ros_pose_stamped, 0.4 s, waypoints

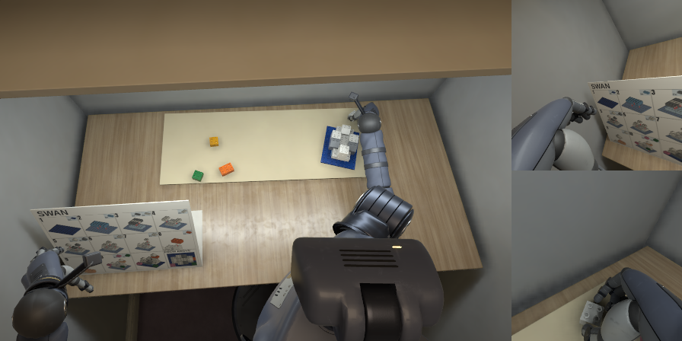R 315 -683 34, 43 -8 -90, -18 -98 0, 22, tips 15 21 124, 15 73 125, 7 43 74, -10 40 66, -21 39 59. L 503 313 340, 0 0 -100, -100 0 0, 96, tips 15 12 123, 21 -106 124, 4 -106 125, -13 -107 122, -28 -104 102. Camera 167 85 1098, 24 -29 -93, -74 -68 2
right_pose: {position: {x: 0.3151, y: -0.6832, z: 0.0343}, orientation: {x: 0.971, y: -0.086, z: 0.222, w: 0.020}}
right_gripper: {position: 0.0216}
right_thumb: {thumb_x: 0.0151, thumb_y: 0.0213, thumb_z: 0.1244}
right_index: {index_x: 0.0148, index_y: 0.0726, index_z: 0.1252}
right_middle: {middle_x: 0.0065, middle_y: 0.0432, middle_z: 0.0739}
right_ring: {ring_x: -0.0100, ring_y: 0.0402, ring_z: 0.0660}
right_little: {little_x: -0.0211, little_y: 0.0387, little_z: 0.0595}
left_pose: {position: {x: 0.5029, y: 0.3128, z: 0.3396}, orientation: {x: 0.707, y: -0.707, z: 0.000, w: 0.000}}
left_gripper: {position: 0.0960}
left_thumb: {thumb_x: 0.0150, thumb_y: 0.0120, thumb_z: 0.1231}
left_index: {index_x: 0.0211, index_y: -0.1056, index_z: 0.1242}
left_middle: {middle_x: 0.0040, middle_y: -0.1062, middle_z: 0.1253}
left_ring: {ring_x: -0.0126, ring_y: -0.1069, ring_z: 0.1215}
left_little: {little_x: -0.0282, little_y: -0.1044, little_z: 0.1022}

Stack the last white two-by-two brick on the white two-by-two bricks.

right_pose: {position: {x: 0.3148, y: -0.6836, z: 0.0288}, orientation: {x: 0.971, y: -0.085, z: 0.221, w: 0.020}}
right_gripper: {position: 0.0009}
right_thumb: {thumb_x: 0.0152, thumb_y: 0.0276, thumb_z: 0.1244}
right_index: {index_x: 0.0149, index_y: 0.0659, index_z: 0.1252}
right_middle: {middle_x: 0.0065, middle_y: 0.0434, middle_z: 0.0736}
right_ring: {ring_x: -0.0100, ring_y: 0.0403, ring_z: 0.0652}
right_little: {little_x: -0.0208, little_y: 0.0388, little_z: 0.0596}
left_pose: {position: {x: 0.5031, y: 0.3131, z: 0.3400}, orientation: {x: 0.709, y: -0.705, z: 0.000, w: 0.000}}
